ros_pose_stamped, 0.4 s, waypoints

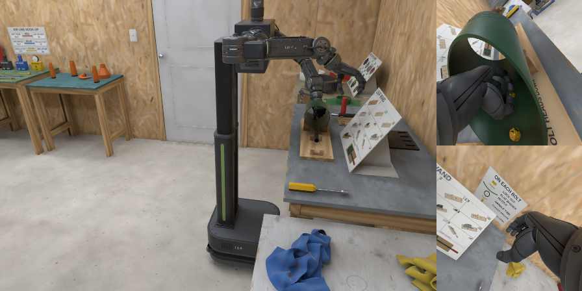R 460 -437 1252, 21 0 -98, 98 1 21, 45, tips 12 11 105, 18 67 105, 3 68 105, -11 68 102, -23 70 92. L 379 70 940, 0 1 -100, -31 95 1, 0, tips 11 -29 90, 21 -46 91, 6 -37 58, -8 -34 53, -18 -33 47. Base. Camera 270 -1672 1595, -23 87 -43, 97 24 -3
right_pose: {position: {x: 0.4603, y: -0.4375, z: 1.2516}, orientation: {x: 0.701, y: 0.705, z: 0.074, w: 0.075}}
right_gripper: {position: 0.0446}
right_thumb: {thumb_x: 0.0124, thumb_y: 0.0106, thumb_z: 0.1047}
right_index: {index_x: 0.0177, index_y: 0.0675, index_z: 0.1055}
right_middle: {middle_x: 0.0030, middle_y: 0.0682, middle_z: 0.1053}
right_ring: {ring_x: -0.0106, ring_y: 0.0685, ring_z: 0.1023}
right_little: {little_x: -0.0234, little_y: 0.0697, little_z: 0.0917}
left_pose: {position: {x: 0.3795, y: 0.0695, z: 0.9405}, orientation: {x: 0.156, y: -0.988, z: -0.004, w: 0.002}}
left_gripper: {position: 0.0000}
left_thumb: {thumb_x: 0.0112, thumb_y: -0.0294, thumb_z: 0.0904}
left_index: {index_x: 0.0215, index_y: -0.0458, index_z: 0.0911}
left_middle: {middle_x: 0.0057, middle_y: -0.0374, middle_z: 0.0584}
left_ring: {ring_x: -0.0080, ring_y: -0.0341, ring_z: 0.0528}
left_little: {little_x: -0.0181, little_y: -0.0334, little_z: 0.0473}
base: {forward: 0.0000, left: 0.0000, turn_left: 0.000}

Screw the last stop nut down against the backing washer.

right_pose: {position: {x: 0.4617, y: -0.4374, z: 1.2511}, orientation: {x: 0.701, y: 0.705, z: 0.074, w: 0.075}}
right_gripper: {position: 0.0445}
right_thumb: {thumb_x: 0.0124, thumb_y: 0.0107, thumb_z: 0.1047}
right_middle: {middle_x: 0.0030, middle_y: 0.0680, middle_z: 0.1053}
right_ring: {ring_x: -0.0106, ring_y: 0.0683, ring_z: 0.1023}
left_pose: {position: {x: 0.3818, y: 0.0691, z: 0.9399}, orientation: {x: 0.155, y: -0.988, z: -0.003, w: 0.001}}
left_gripper: {position: 0.0070}
left_thumb: {thumb_x: 0.0114, thumb_y: -0.0250, thumb_z: 0.0896}
left_index: {index_x: 0.0190, index_y: -0.0527, index_z: 0.0906}
left_middle: {middle_x: 0.0057, middle_y: -0.0374, middle_z: 0.0577}
left_ring: {ring_x: -0.0080, ring_y: -0.0341, ring_z: 0.0525}
left_little: {little_x: -0.0178, little_y: -0.0339, little_z: 0.0468}
base: {forward: -0.0001, left: 0.0000, turn_left: 0.000}
